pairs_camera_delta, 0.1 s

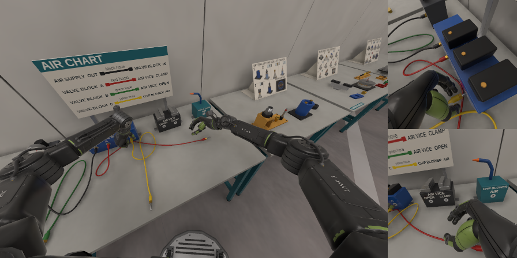R -7 9 739, -69 60 40, -20 -69 70, 28, tips 15 25 124, 24 68 125, 6 68 125, -10 40 66, -22 39 60. L -369 64 753, 21 30 93, 84 -55 -1, 24, tips 14 -28 124, 24 -66 126, 6 -66 126, -10 -41 63, -22 -40 56. Base. Camera 630, 0 -71 -70

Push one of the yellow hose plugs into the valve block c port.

R: position x=+0 y=+0 z=+0 grip=+1 thumb thumb_x=+0 thumb_y=+0 thumb_z=+0 index index_x=+0 index_y=+0 index_z=+0 middle middle_x=+0 middle_y=+0 middle_z=+0 ring ring_x=+0 ring_y=+0 ring_z=-1 little little_x=+0 little_y=+0 little_z=+0 | L: position x=+3 y=+5 z=-3 rotation rx=+6.6 ry=-6.7 rz=+1.1 grip=-1 thumb thumb_x=+0 thumb_y=-1 thumb_z=+0 index index_x=+0 index_y=+0 index_z=+0 middle middle_x=+0 middle_y=+0 middle_z=+0 ring ring_x=+0 ring_y=+1 ring_z=+2 little little_x=+1 little_y=+0 little_z=+2 | base forward=+0 left=+0 turn_left=+0.0
